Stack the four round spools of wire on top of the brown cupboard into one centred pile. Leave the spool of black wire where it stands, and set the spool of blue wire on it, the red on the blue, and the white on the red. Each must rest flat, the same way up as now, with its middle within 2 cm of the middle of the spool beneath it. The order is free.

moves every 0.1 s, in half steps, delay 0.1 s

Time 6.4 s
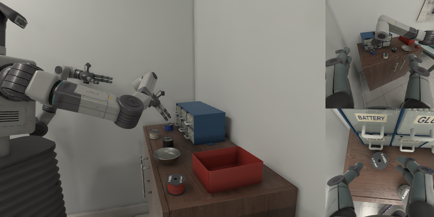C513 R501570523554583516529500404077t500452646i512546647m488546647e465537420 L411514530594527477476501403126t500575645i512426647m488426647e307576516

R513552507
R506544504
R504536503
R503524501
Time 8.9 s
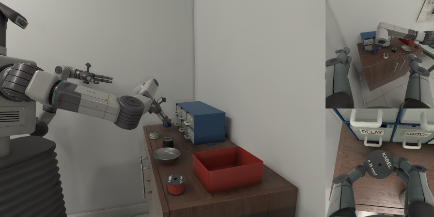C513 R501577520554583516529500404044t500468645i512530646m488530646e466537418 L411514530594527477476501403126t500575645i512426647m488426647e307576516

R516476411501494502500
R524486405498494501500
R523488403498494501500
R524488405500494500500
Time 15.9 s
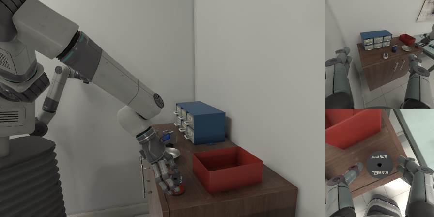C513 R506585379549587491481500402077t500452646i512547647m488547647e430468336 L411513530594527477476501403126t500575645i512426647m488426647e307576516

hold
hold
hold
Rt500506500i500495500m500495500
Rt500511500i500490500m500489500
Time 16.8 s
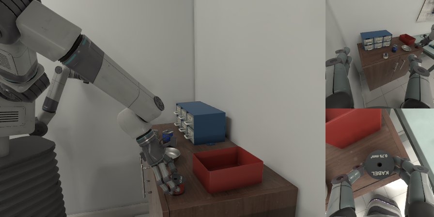C513 R506586379549587491481500402051t500466646i512534647m488533647e431468336 L412514530594527477476501403126t500575645i512426647m488426647e307576516

Rt500503499i500498499m500498499
Rt500507497i500495498m500495498
Rt500512496i500491497m500491497
Rm500491498
R498482501t500513497i500490498m500489498
R496458502
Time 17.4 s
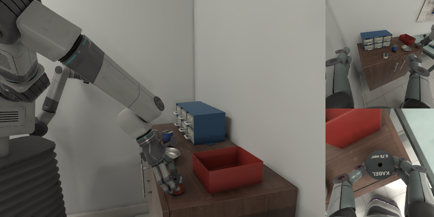C513 R506586379549587491481500402045t500469645i512531646m488531646e431468336 L412514530594527477476501403126t500575645i512426647m488426647e307576516

R494440519500496500500
R487434549500488500500e483486497
R484444575500480500500e497500499
R484460593500478500500
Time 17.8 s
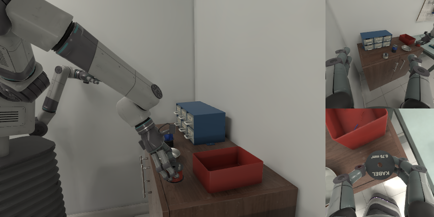C513 R504574386549587493486500401044t500469645i512530646m488531646e426464336 L411513530594527477476502403126t500575645i512426647m488426647e307575516

R482472601500478500500
R480476602500478500500
R479474605500476500500
R479474605500476500500
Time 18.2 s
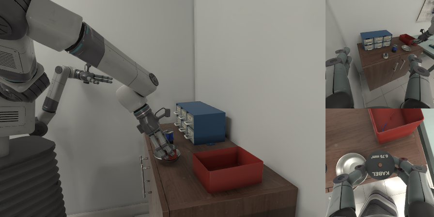C513 R501569408549587501503500400044t500469645i512530646m488531646e434468338 L412514530594527477476501403126t500575645i512426647m488426647e307576516

R480474602502478499500
R480476602502478499500
R481476599500478500500e558560527
R481476599500478500500
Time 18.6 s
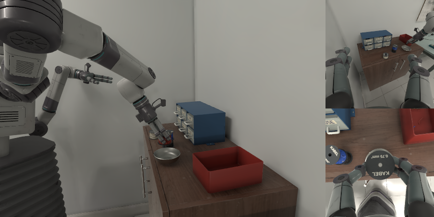C513 R498565428549587509518500402044t500469645i512530646m488531646e442474341 L412514530594527477476501403126t500575645i512426647m488426647e307576516

R482478588502482499500
R485482568501488497500
R489486541501492497500
hold
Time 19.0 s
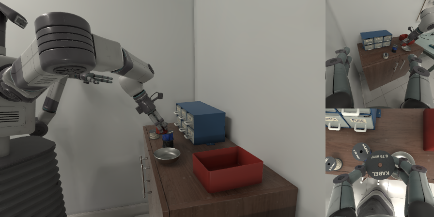C513 R495561447547587515530500405044t500469645i512530646m488531646e453487348 L412514530594527477476501403126t500575645i512426647m488426647e307576516

R496494502
hold
hold
hold
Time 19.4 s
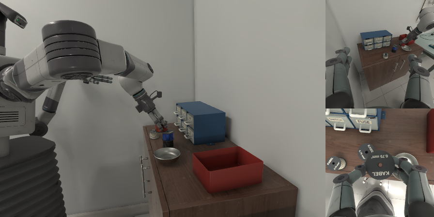C513 R495560449548587516532500405044t500469645i512530646m488531646e454489348 L411513530594527477476502403126t500575645i512426647m488426647e307576516

R508498521
R517500543
R523502555
R524504553
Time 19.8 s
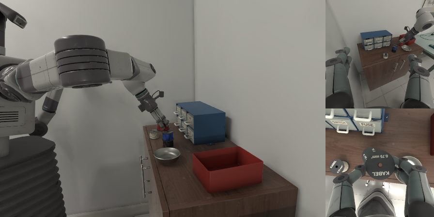C513 R499561456547587516532500405044t500469645i512530646m488531646e460498354 L412514530594527477476501403126t500575645i512426647m488426647e307576516

R518512540500500500500
R509520527
R502520513
R499516503
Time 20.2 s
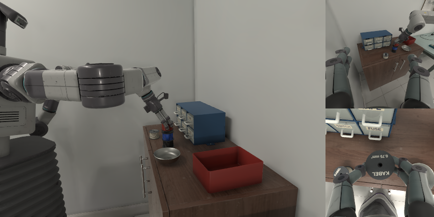C513 R502565463547587516532500405044t500469645i512530646m488531646e463507360 L412514530594527477476501403126t500575645i512426647m488426647e307576516

R497508499
hold
hold
Rt500510498i500493499m500492499
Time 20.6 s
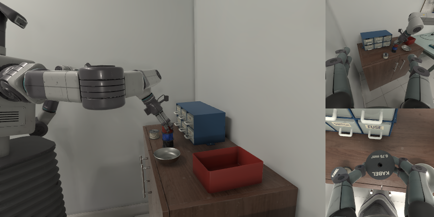C513 R502567463547587516532500405045t500469645i512531646m488531646e464508360 L411514530594527477476501403126t500575645i512426647m488426647e307576516

Rt500503500i500498500m500497500
R497496499t500499500i500501500m500501500
Rt500499500i500501500m500501500
Rt500498500i500502500m500502500
Rt500498500i500502500m500502500
Rt500494500i500505500m500505500
Rt500489500i500511500m500511500
Rt500487500i500513500m500513500
hold
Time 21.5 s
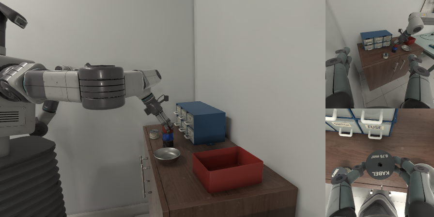C513 R502567463547587516532500405064t500459646i512539647m488540647e464508360 L412514530594527477476501403126t500575645i512426647m488426647e307576516

hold
hold
R497494499
R497476499
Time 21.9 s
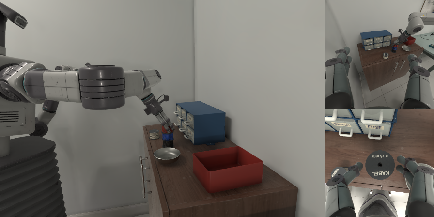C513 R502567463547587516532500405077t500452645i512546647m488547646e464508360 L412514530594527477476501403126t500575645i512426647m488426647e307576516

R498452501
R496428502500494500500
R490416507500486500500
R471432528500480500500
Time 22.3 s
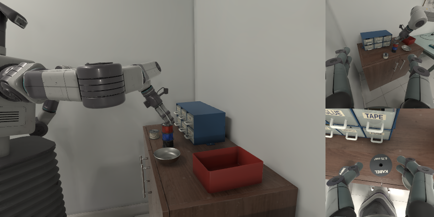C513 R501554464546587518536500407077t500452645i512547647m488547646e463506359 L412513530594527477476501403126t500575645i512426647m488426647e307576516

R453458553500476500500
R442492567500474500500
R439514571499474498500
R444534566499476498500
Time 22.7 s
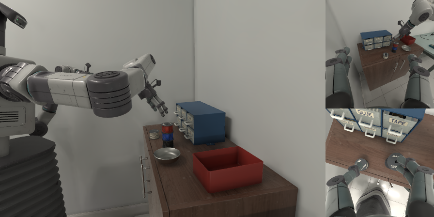C513 R491551477542587526553500415078t500452645i512547647m488547646e467516369 L412514530594527477476501403126t500575645i512426647m488426647e307576516

R447546560502476499500
R456558547502478499500
R464566536500478500500
R477556525500484500500
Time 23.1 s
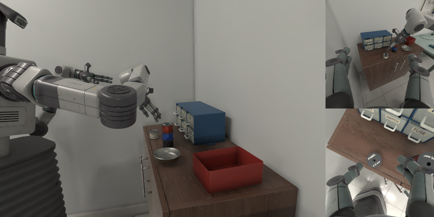C513 R482562487538587532565500424078t500452645i512547647m488547646e468523375 L412513530594527477476501403126t500575645i512426647m488426647e307576516

R485542514502490499500
R490522507
hold
R497496499500500500500
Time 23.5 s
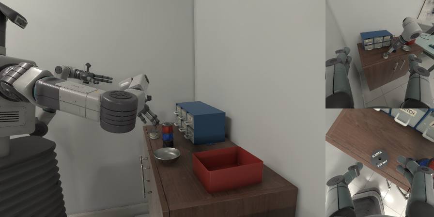C513 R480570491536586535570500428078t500452645i512547647m488547646e468527377 L412514530594527477476501403126t500575645i512426647m488426647e307576516

hold
R500500500
R504516507
R508534512
R511544512
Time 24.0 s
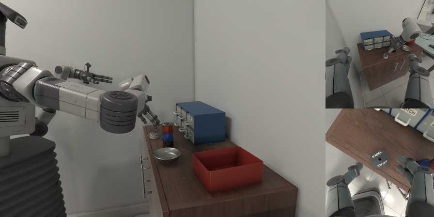C513 R480572491536587535570500428078t500452645i512547647m488547646e468527377 L411513530594527477476502403126t500575645i512426647m488426647e307576516

R510546511
R506542508500500500500e498512510
R501532506
R501522502
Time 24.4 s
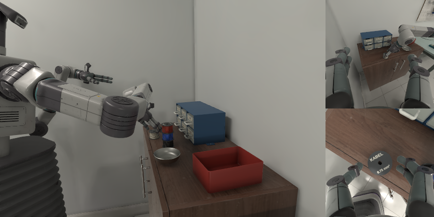C513 R483583494536587535570500429078t500452645i512547647m488547646e467531379 L412513530594527477476501403126t500575645i512426647m488426647e307575516

R498516501
R498506501
hold
hold
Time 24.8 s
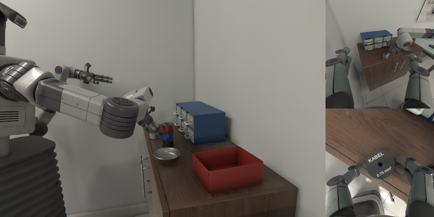C513 R483586494536587535570500428078t500452645i512547647m488547646e467532380 L412514530594527477476501403126t500575645i512426647m488426647e307576516

hold
Rt500506500i500494500m500494500
Rt500512500i500489500m500488500
Rt500512500i500488500m500488500
Rt500511500i500488500m500488500
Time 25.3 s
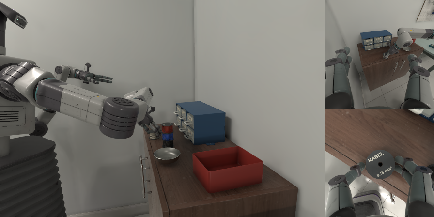C513 R483586494536587535570500429062t500460646i512540647m488539646e467532380 L412514530594527477476501403126t500575645i512426647m488426647e307575516

Rt500512500i500488500m500488500
Rt500501500i500499500m500499500
Rt500504499i500497499m500497499
Rt500509497i500493498m500494498
Rt500513497i500490498m500491498
Ri500491498
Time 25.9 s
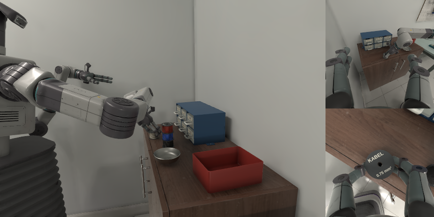C513 R483586494536587535570500429045t500469645i512531646m488531646e467532380 L412514530594527477476501403126t500575645i512426647m488426647e307576516

R497484499t500513497i500489498m500490498
R496464497
R492442488500502500500
R485424474500506500500
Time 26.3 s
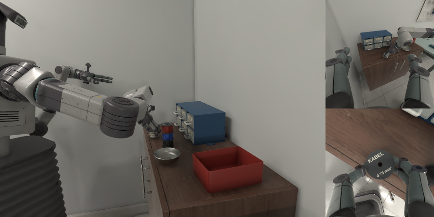C513 R483582494536587535570500428044t500469645i512530646m488530646e467530379 L412514530594527477476501403126t500575645i512426647m488426647e307576516

R478420457500508500500
R474428439500512500500
R483436430500514500500
R499438427500512500500
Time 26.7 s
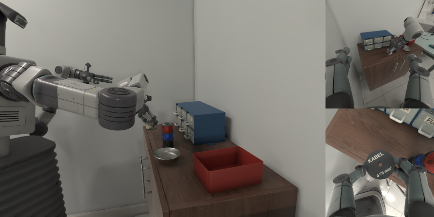C513 R479567484538587532564500424044t500469645i512530646m488530646e467519369 L412514530594527477476501403126t500575645i512426647m488426647e307576516

R517440431500512500500
R531444437498512501500
R535452449498510501500
R530462462500506500500
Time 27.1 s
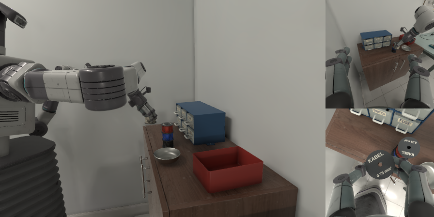C513 R482556471541587529558500419044t500469645i512530646m488530646e463506360 L411513530594527477476502403126t500575645i512426647m488426647e307575516

R519474475500504500500
R505486488
hold
hold
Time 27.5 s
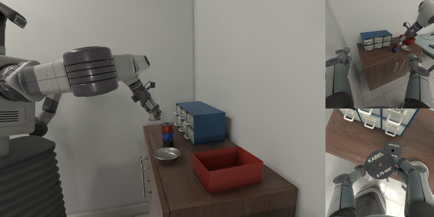C513 R487551465541587528556500417044t500469645i512530646m488530646e460499355 L412514530594527477476501403126t500575645i512426647m488426647e307576516

hold
R520498495
R543500492
R555502490
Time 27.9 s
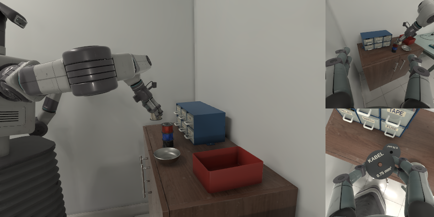C513 R490551465541587528555500417044t500469645i512530646m488530646e460498355 L411514530594527477476501403126t500575645i512426647m488426647e307575516

R555504490
R540512491
R528520493
R512520496
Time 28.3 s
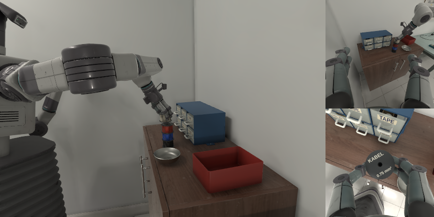C513 R501554463541587528556500417044t500469645i512530646m488530646e460497354 L412514530594527477476501403126t500575645i512426647m488426647e307575516

R502516499
R497508499
hold
hold
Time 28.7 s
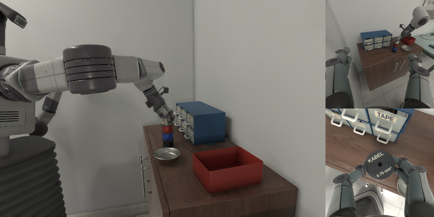C513 R502558462541587528556500417044t500469645i512530646m488530646e460498354 L411514530594527477476501403126t500575645i512426647m488426647e307575516

hold
Rt500510498i500492499m500492499
Rt500503500i500497500m500497500
Rt500499500i500501500m500501500
Rt500499500i500501500m500501500
Rt500499500i500502500m500502500
Rt500498500i500502500m500502500
Rt500494500i500505500m500506500
Rt500488500i500511500m500511500
Rt500487500i500513500m500513500
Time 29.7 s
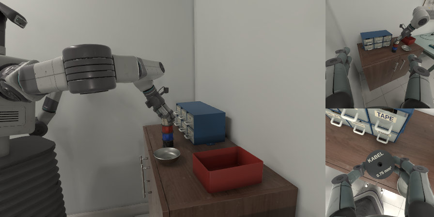C513 R502558462541587528556500417055t500463645i512535647m488535646e460498354 L412514530594527477476501403126t500575645i512426647m488426647e307575516

hold
hold
hold
R497492499
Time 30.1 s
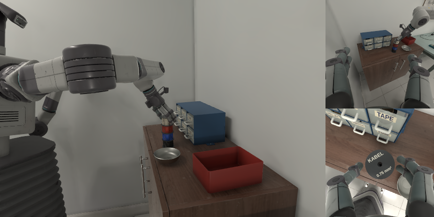C513 R502558462541587528556500417077t500453645i512546647m488546646e460498354 L412514530594527477476501403126t500575645i512426647m488426647e307575516

R495470498
R490446494
R468434480
R445432463e467450465
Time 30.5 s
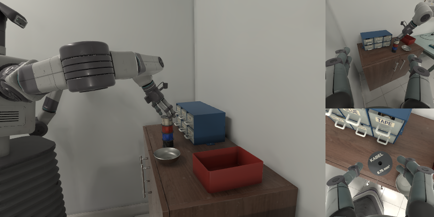C513 R501551462541587528555500417077t500452645i512546647m488547646e459496353 L412514530594527477476501403126t500575645i512426647m488426647e307576516

R427442449e450438454
R419458447
R433472456
R452482466
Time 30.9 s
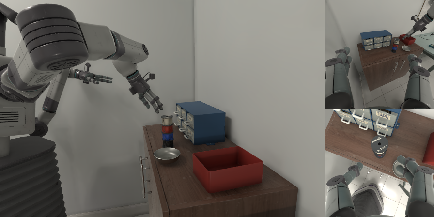C513 R486540452542587528555500417077t500452645i512546647m488547646e448483344 L411513530594527477476502403126t500575645i512426647m488426647e307576516

R473490482
hold
hold
hold
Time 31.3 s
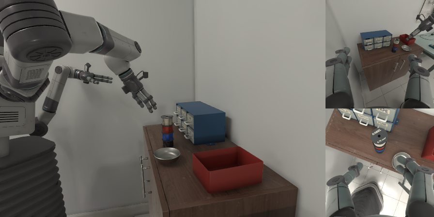C513 R481539449541587528555500417077t500452645i512546647m488547646e442478340 L412514530594527477476501403126t500575645i512426647m488426647e307576516

hold
hold
hold
hold
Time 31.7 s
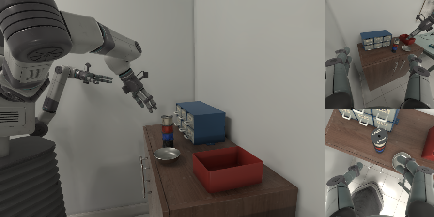C513 R481539449541587528556500417077t500452645i512546647m488547646e442478340 L412513530594527477476502403126t500575645i512426647m488426647e307576516

hold
hold
hold
hold
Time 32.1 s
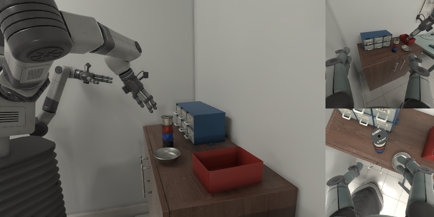C513 R481539449541587528556500417077t500452645i512546647m488547646e442478340 L412514530594527477476501403126t500575645i512426647m488426647e307576516

hold
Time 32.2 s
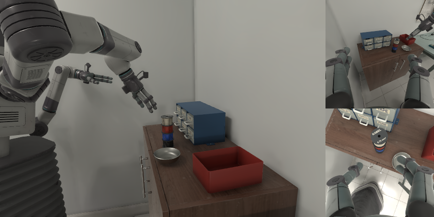C513 R481539449541587528556500417077t500452645i512546647m488547646e442478340 L412514530594527477476501403126t500575645i512426647m488426647e307576516

hold
hold
hold
hold
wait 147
done
